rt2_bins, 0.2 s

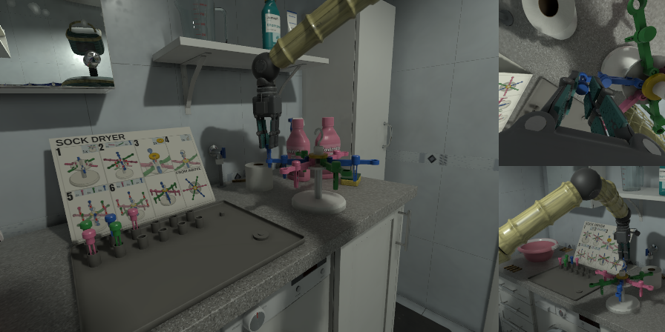R 867 -372 206, 2 -2 -100, -96 -27 -1, 20. Base. Camera 326 224 307, 71 -67 -22, -69 -72 -5

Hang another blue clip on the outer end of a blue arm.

0 128 128 113 128 128 128 254 128 128 128
